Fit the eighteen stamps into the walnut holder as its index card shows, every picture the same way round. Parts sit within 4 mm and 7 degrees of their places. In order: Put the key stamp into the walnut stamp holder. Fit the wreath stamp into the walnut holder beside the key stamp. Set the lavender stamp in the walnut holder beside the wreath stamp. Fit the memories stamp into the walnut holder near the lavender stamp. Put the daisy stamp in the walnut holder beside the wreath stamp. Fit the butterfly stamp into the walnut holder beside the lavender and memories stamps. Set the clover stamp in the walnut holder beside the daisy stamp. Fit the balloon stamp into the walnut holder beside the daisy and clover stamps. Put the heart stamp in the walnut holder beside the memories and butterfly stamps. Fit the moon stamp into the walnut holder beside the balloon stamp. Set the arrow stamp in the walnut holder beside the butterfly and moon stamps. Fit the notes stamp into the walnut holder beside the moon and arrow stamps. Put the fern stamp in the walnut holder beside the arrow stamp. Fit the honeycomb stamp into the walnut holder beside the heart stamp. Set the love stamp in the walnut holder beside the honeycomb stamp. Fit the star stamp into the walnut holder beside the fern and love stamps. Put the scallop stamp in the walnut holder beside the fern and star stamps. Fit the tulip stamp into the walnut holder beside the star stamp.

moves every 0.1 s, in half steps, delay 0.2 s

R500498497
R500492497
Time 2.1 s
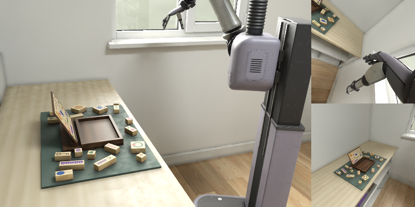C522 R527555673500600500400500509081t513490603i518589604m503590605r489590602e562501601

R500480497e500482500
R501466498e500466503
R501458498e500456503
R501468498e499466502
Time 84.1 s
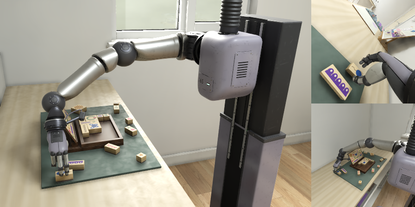C522 R434632445500600500529500404037t512515605i520564606m505565606r492534555e474558512

Rt500505500i500494500m500495500
R502502501500500500500t500506500m500494500
Ri500494500m500494500
Rt500505500i500493500m500494500
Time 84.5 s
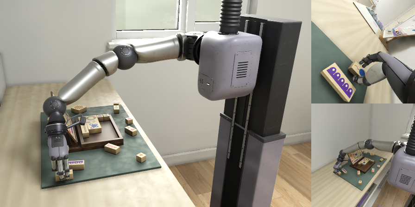C522 R434636445500600500528500404036t512515605i520563606m505564606r492534555e475560511

Rt500505500i500493500m500494500
Rt500505500i500493500m500494500
Rt500503499i499497499m500498499
Rt501508498i499496498m500497498r500500499
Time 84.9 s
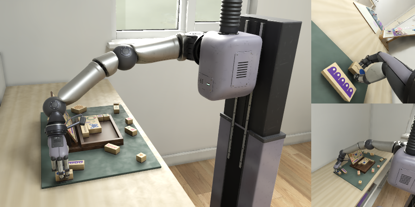C522 R434636445500600500529500404023t512521605i520556606m505556606r492534555e475561511

Rr500500497
Rt501510498i499495499m500496499
R503496500t501509498
R503482500r500500498
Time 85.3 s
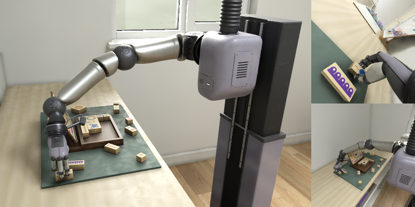C522 R434636445500600500529500404021t512521605i520555606m505555605r492534554e475561511

R503468503
R505450518502500501500
R513444540506498502500r500501498
R521448577511498502500
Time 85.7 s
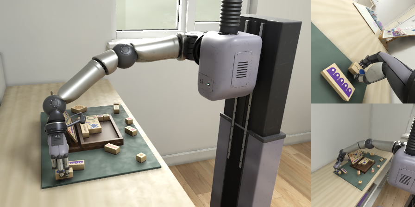C522 R434634445500600500529500404021t512521605i520555606m505555606r492534551e474558512

R530462609517498505500
R537476628519498506500
R540486636519496506500
R539490641520496504500
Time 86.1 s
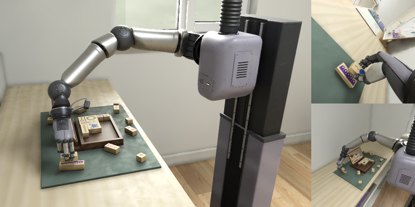C522 R437625457498600506529506405021t512521605i520555606m505555606r492535549e472543523

R536492641520498504500
R535492642522498506500
R534492641522498506500
R529492643522498506500
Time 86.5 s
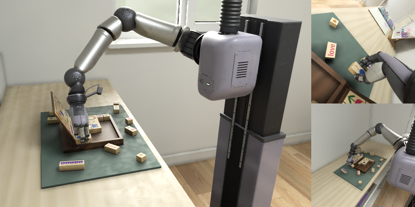C522 R443623483494598517530518406021t512521605i520555606m505555606r492535549e474530540

R527490643519498506500
R524490643519498506500
R522492639519498506500
R520500623517498505500
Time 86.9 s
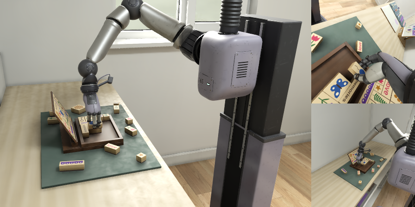C522 R448622509490595528530530410021t512521605i520555606m505555606r492535549e480521553

R515508601516498503500
R510514570
R504518541507500501500
hold
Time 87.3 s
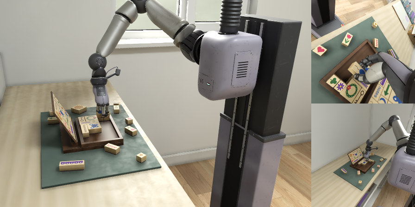C522 R452621531487592537530539413021t512521605i520555606m505555606r492535549e487516563

R500506506
hold
hold
hold
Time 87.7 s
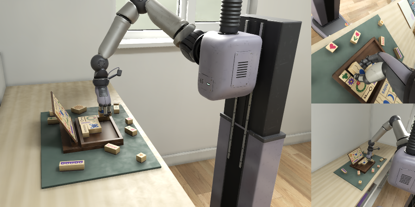C522 R452624537486591540530542414021t512521605i520555606m505555606r492535549e487517564

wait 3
R501500496
hold
hold
R501498498
hold
